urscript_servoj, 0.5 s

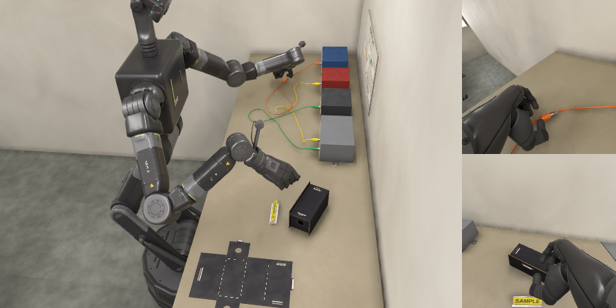R joints 20 46 -6 120 44 -82 55, 470 -288 173, 14 40 -91, 94 -34 0, 12, tips 17 28 106, 18 66 107, 6 44 74, -10 40 66, -22 39 60. L joints 42 28 9 50 -29 -103 129, 437 641 37, 18 35 -92, 89 -45 0, 11, tips 18 -28 106, 17 -66 108, 6 -43 74, -10 -40 66, -21 -39 59. Torso joints 373. Base. Camera 505 -1314 1112, -15 76 -63, 99 14 -7
servoj([0.3488, 0.8071, -0.1076, 2.0883, 0.7687, -1.4314, 0.9667]) # right
rq_move(224) # right
set_thumb([0.017, 0.028, 0.106]) # right
set_index([0.018, 0.066, 0.107]) # right
set_middle([0.006, 0.044, 0.074]) # right
set_ring([-0.010, 0.040, 0.066]) # right
set_little([-0.022, 0.039, 0.060]) # right
servoj([0.7316, 0.4969, 0.1612, 0.8701, -0.5023, -1.7914, 2.2431]) # left
rq_move(225) # left
set_thumb([0.018, -0.028, 0.106]) # left
set_index([0.017, -0.066, 0.108]) # left
set_middle([0.006, -0.043, 0.074]) # left
set_ring([-0.010, -0.040, 0.066]) # left
set_little([-0.021, -0.039, 0.059]) # left
set_torso([0.373])
set_base([0.000, 0.000, 0.0000])

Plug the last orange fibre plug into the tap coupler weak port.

set_little([-0.021, 0.039, 0.059]) # right
servoj([0.7564, 0.4969, 0.1588, 0.8004, -0.5090, -1.7567, 2.2736]) # left
rq_move(227) # left
set_thumb([0.018, -0.029, 0.106]) # left
set_ring([-0.010, -0.040, 0.065]) # left
set_little([-0.021, -0.039, 0.060]) # left
